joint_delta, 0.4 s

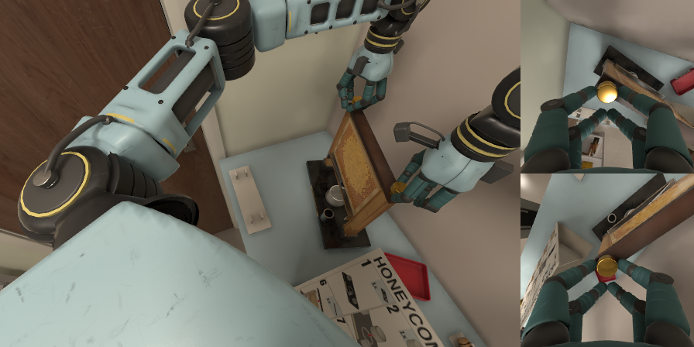R joints 99 28 -85 103 99 -96 70, 424 -50 1180, 0 1 -100, 99 12 0, 26, tips 19 -21 131, 19 21 131, -19 8 131, -19 -8 131. L joints 101 22 -94 59 -81 95 -67, 592 149 1180, 0 0 -100, -25 -97 0, 27, tips 18 22 131, 19 -21 131, -19 -8 131, -19 8 131. Torso joints 832. Base. Camera 109 46 1519, 42 36 -84, 65 -76 0

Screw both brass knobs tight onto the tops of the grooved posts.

R508501493507507506597479t500531483i500456470m500459465r500541465 L499503504498498503404478t500468484i500546471m500542464r500458464 B500500500
